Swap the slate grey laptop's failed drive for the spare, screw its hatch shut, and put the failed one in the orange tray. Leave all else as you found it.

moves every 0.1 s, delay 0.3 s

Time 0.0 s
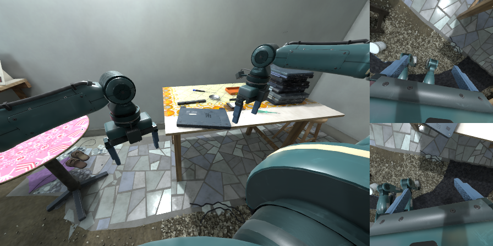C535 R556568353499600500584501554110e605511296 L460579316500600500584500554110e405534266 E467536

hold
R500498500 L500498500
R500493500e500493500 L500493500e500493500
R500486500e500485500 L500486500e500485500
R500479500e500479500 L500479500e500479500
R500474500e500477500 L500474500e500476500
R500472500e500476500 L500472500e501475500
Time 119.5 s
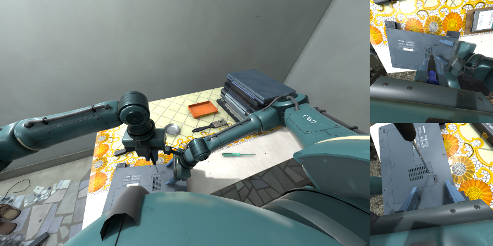C545 R477635304442581493489501599066e576558323 L468598304500600500600500490016e398549278 E480545

L499500502500562500500
L499500502500562500500
L499500502500562500500e501494501
L500500502500562500500
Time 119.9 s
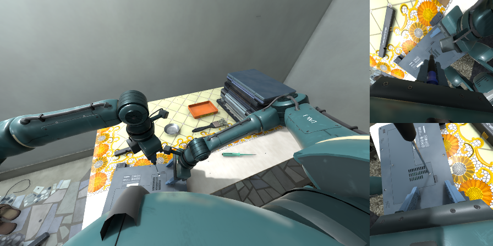C545 R477634304442581493489501599066e576558323 L468597304500600500556500417016e398547278 E480545

L501500502500562500500
L501500502500561500500
L501500501500562500500
L501500501500562500500e500493501
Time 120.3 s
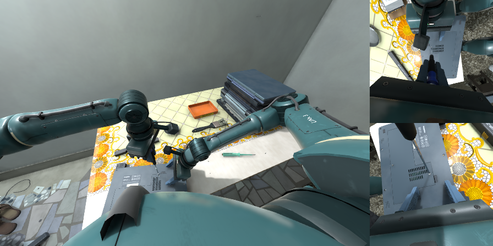C545 R477635304442581493489501599066e576558323 L468598305500600500461500408016e398545278 E480545

L502500501500562500500
L502500501500562500500
L502500500500561500500
L501500500500561500500
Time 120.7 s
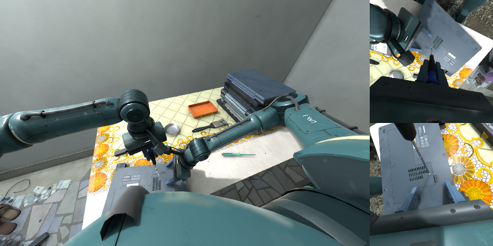C545 R477634304442581493489501599066e576558323 L468597305500600500404500472016e398542278 E480545

L501500499500558500500
L501502499500537500500
L501504500500514500500
hold
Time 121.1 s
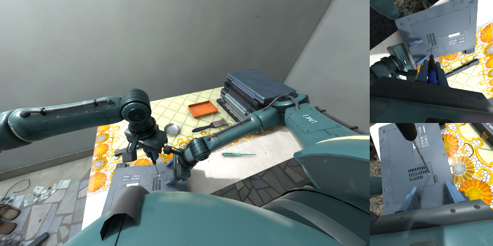C545 R477634304442581493489501599066e576558323 L469597306500600500417500556016e399542279 E480545

L500504500499500499500
hold
hold
L500503500500475500500e500499500
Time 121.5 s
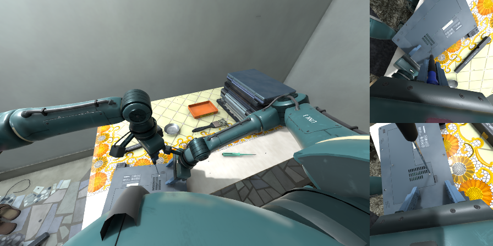C545 R477634304442581493489500599066e576558323 L469597305499600500432499573016e399542279 E480545

L499503500500450500500
L498503501500438499500
L498503500500437499500
L498503500500436500500
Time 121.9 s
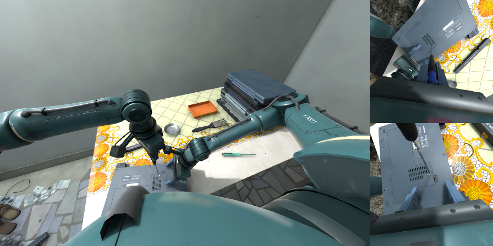C545 R477634304442581493489501599066e576558323 L469598305499600500424500565016e399542279 E480545

L498503500500437500500e499503499
L498503499500436500500
L498503499500436500500
L498503499500436500500
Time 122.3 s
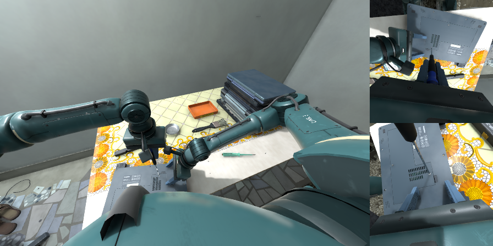C545 R477635304442581493489501599066e576559323 L468598305500600500404500472016e398544278 E480545

L499503498500437500500
L499503498500436500500e499504499
L500503498500437500500
L500503499500437499500
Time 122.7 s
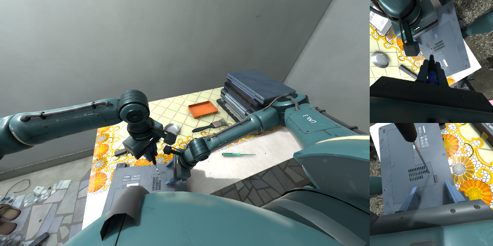C545 R477634304442581493489501599066e576558323 L468598305500600500452500412016e398545278 E480545

L500504499500437500500
L501503499500437499500
L501503499500437500500e502507500
L501504499500437500500
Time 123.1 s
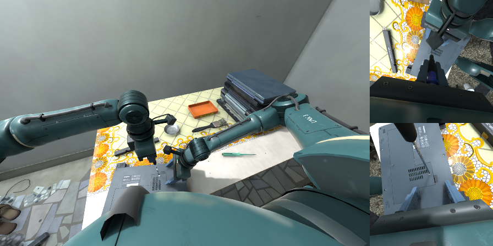C545 R477634304442581493489501599066e576558323 L468597304500600500549500413016e398548278 E480545

L501504500500436499500
L501504500500436499500e501507499
L502504501500437499500e502505500
L502504501500437500500
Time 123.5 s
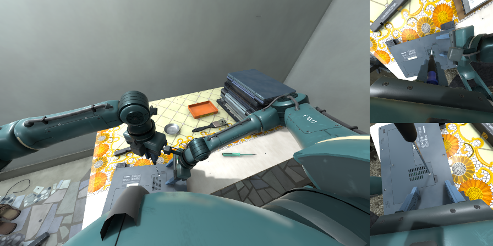C545 R477634304442581493489500599066e576558323 L468597304500600500599500484016e398550278 E480545

L501504502500437500500
L501504502500437499500
L500503502500442499500
L500501501500465500500
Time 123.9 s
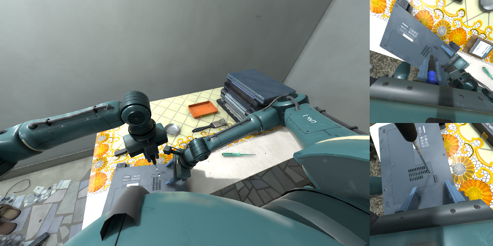C545 R477634304442581493489500599066e576558323 L469598304499600500581500558016e399552278 E480545

L500500500500495500500
L500499499500527500500
L499499499500549499500e497491500
L499500499500559500500
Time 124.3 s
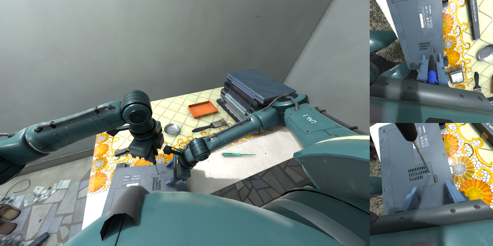C545 R477634304442581493489501599066e576558323 L469597305500600500521500598016e400555278 E480545

L498500499500561500500
L499500499499561500500
L498499500499562500500
L498500500500563500500
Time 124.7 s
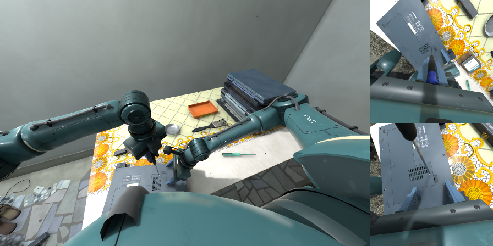C545 R477634304442581493489501599066e576558323 L469597304500600500570500571016e399552278 E480545

L498500500500562500500e497491500
L498500501500561500500
L498500502500561500500
L499501501500562500500
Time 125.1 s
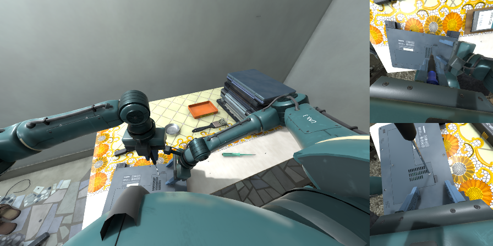C545 R477634304442581493489501599066e576558323 L469597304500600500600500490016e399550278 E480545

L499500501500562500500
L499500502500562500500
L499500502500561500500e498493500
L500500502500561500500
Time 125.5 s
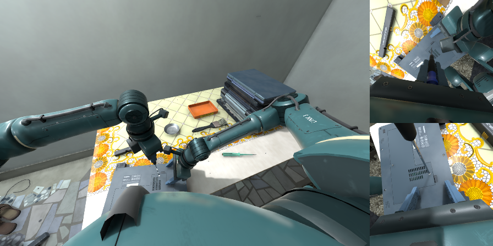C545 R477634304442581493489501599066e576558323 L468597304500600500546500411016e398547278 E480545

L501500502500561500500
L501500502500561500500
L501500502500562500500
L501500501500562500500e501495501
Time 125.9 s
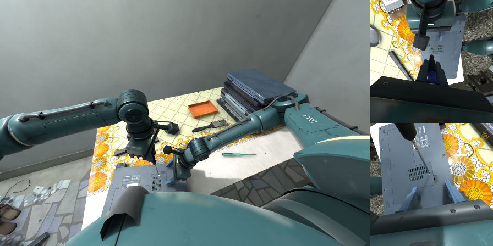C545 R477634304442581493489501599066e576558323 L468597305500600500471500404016e398545278 E480545

L502500500500562500500
L502500500500561500500
L502500500500561500500
L501500500500561500500
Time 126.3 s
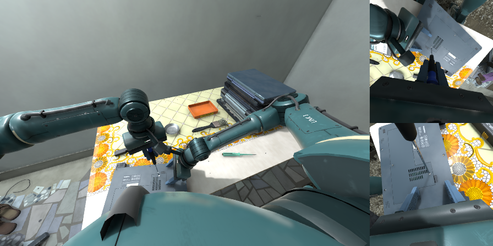C545 R477634304442581493489501599066e576558323 L468597305500600500408500462016e398544278 E480545

L501500500500558500500e501495501
L501502500500537500500
L501504500500515500500
hold
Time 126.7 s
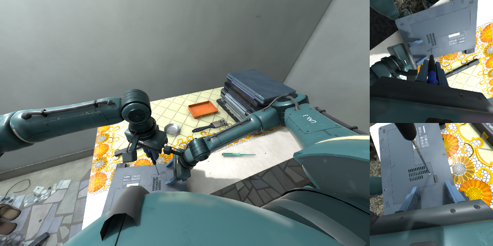C545 R477635304442581493489501599066e576558323 L469597305500600500417500556016e399543279 E480545

hold
hold
L499504500499475499500
L498503501499450499500
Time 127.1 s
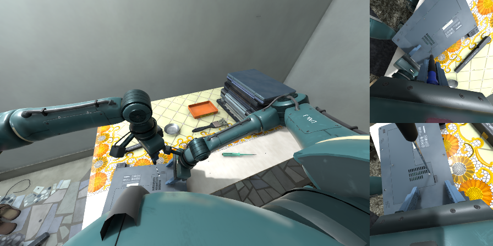C545 R477634304442581493489500599066e576558323 L469597305499600501432499573016e399542279 E480545

L498503500500437499500
L498503500500437500500e497504498
L498503500500437500500
L498503500500436500500
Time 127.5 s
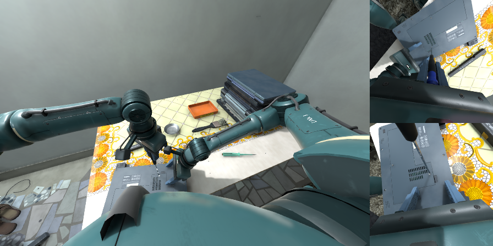C545 R477634304442581493489501599066e576558323 L469597306500600500412500547016e399543279 E480545

L498503499500437500500
L498503499500437500500e497503498
L498503498500437500500
L499503498500436500500
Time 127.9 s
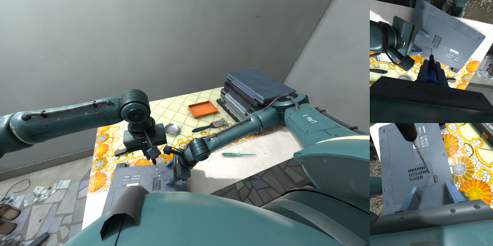C545 R477634304442581493489501599066e576558323 L468597305500600500413500450016e398545278 E480545

L499503498500437500500
L500503498500437499500
L500503498500438499500
L500503499499437499500
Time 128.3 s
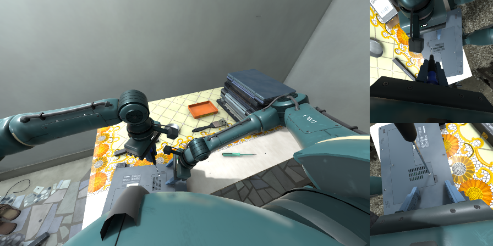C545 R477634304442581493489501599066e576558323 L468597305500600500485500401016e398547278 E480545

L501504499499436499500e502505500
L502504499500437500500
L502503499500437500500
L501504500500437499500
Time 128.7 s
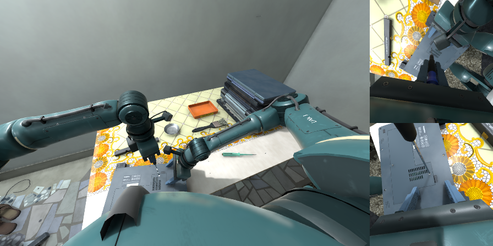C545 R477634304442581493489501599066e576558323 L468597304500600500567500426016e398549278 E480545

L501504500500437499500
L502504501500436499500
L502504501500437500500
L501504502500436500500e503507500
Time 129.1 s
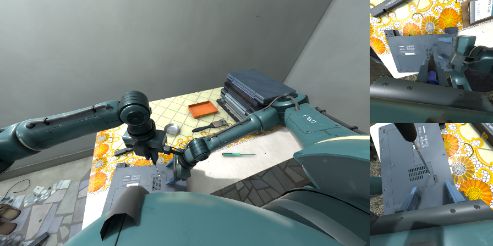C545 R477634304442581493489501599066e576558323 L469597304500600500600500506016e399552278 E480545

L500504502500436499500e502507499
L500503502500442499500
L500501501500466500500
L500500500500495500500
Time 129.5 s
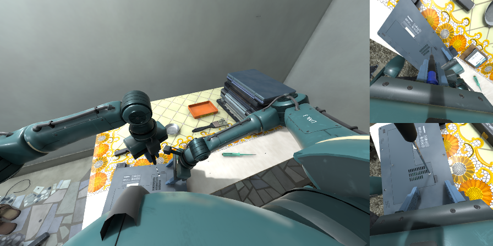C545 R477634304442581493489500599066e576558323 L469597304499600500557500582016e400554278 E480545

L499499499500526500500
L499499499500548500500
L499500499500559500500
L499500499500561500500
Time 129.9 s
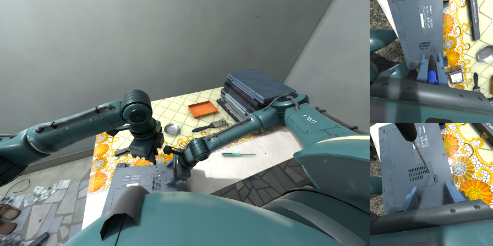C545 R477634304442581493489501599066e576558323 L469597304500600500527500596016e400555278 E480545

L498500499500562500500e497491500
L498500499499562500500
L498500500499562500500
L498500501500562500500
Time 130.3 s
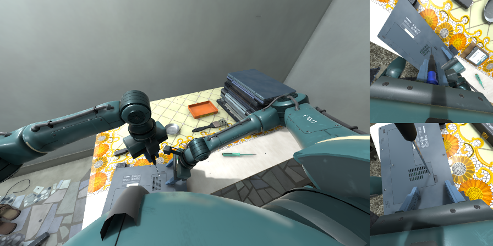C545 R477634304442581493489501599066e576558323 L469597304500600500589500545016e399552278 E480545

L498500501500561500500
L499500501500561500500e497491500
L499500501500561500500
L499500502500561500500
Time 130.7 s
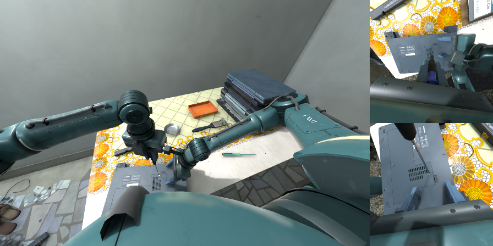C545 R477634304442581493489501599066e576558323 L468597304500600500595500469016e398551277 E480545

L499500502500561500500
L499500502500562500500
L500500502500562500500
L501500502500563500500
